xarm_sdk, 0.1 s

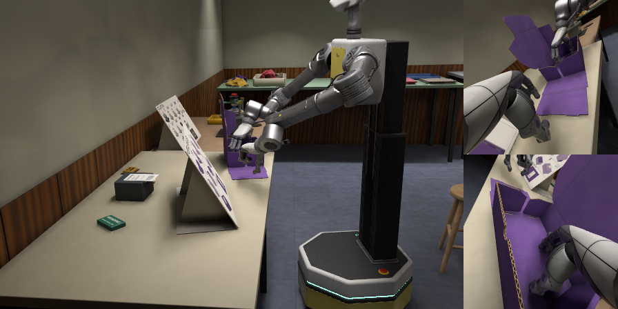R 557 -46 798, 1 0 -100, 68 74 1, 76, tips 11 5 134, 25 97 135, 6 97 135, -11 97 131. L 553 295 837, 13 -29 -95, -53 79 -31, 33, tips 14 -15 126, 17 -83 125, 6 -47 80, -10 -44 71. Base. Camera 695 1998 1385, -4 -96 -28, -100 5 -3
right.set_servo_cartesian([557.3, -46.2, 798.0, 179.6, 0.7, 137.4])
right.set_gripper_position(619)
right.move_thumb(11.1, 5.1, 134.0)
right.move_index(24.7, 96.6, 135.1)
right.move_middle(6.4, 97.1, 135.0)
right.move_ring(-11.1, 96.9, 131.3)
left.set_servo_cartesian([552.7, 294.7, 836.9, -161.9, -2.7, -146.9])
left.set_gripper_position(272)
left.move_thumb(13.6, -15.4, 126.0)
left.move_index(16.6, -82.5, 124.5)
left.move_middle(6.4, -47.2, 80.4)
left.move_ring(-10.4, -43.6, 71.2)
base.move(0.0, 0.0, 0.0)

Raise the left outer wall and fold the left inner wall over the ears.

right.set_servo_cartesian([556.2, -47.4, 784.2, 180.1, 0.0, 137.3])
right.set_gripper_position(603)
right.move_thumb(12.1, 11.8, 134.6)
right.move_index(24.8, 97.5, 135.1)
right.move_middle(6.6, 106.9, 136.4)
right.move_ring(-11.1, 97.0, 131.3)
left.set_servo_cartesian([558.2, 284.2, 826.8, -161.9, -3.1, -145.7])
left.set_gripper_position(194)
left.move_thumb(15.6, -24.4, 122.0)
left.move_index(16.6, -78.9, 123.7)
left.move_middle(6.2, -46.6, 80.5)
left.move_ring(-10.4, -43.6, 71.9)
